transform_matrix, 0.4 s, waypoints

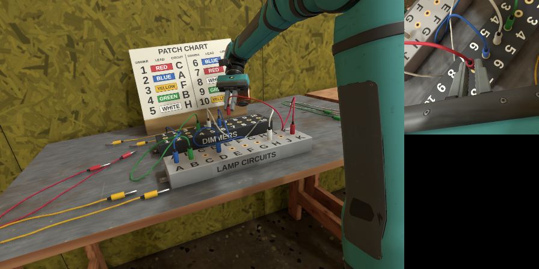R 615 -113 105, -37 53 -76, 82 57 0, 12. Camera 4 355 312, 81 -46 -36, -53 -84 -11
matrix: -0.438 0.821 -0.365 0.615 0.626 0.571 0.531 -0.113 0.645 0.004 -0.765 0.105; gripper: 0.012

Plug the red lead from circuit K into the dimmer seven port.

matrix: -0.432 0.821 -0.372 0.615 0.628 0.570 0.529 -0.115 0.647 -0.005 -0.763 0.094; gripper: 0.000
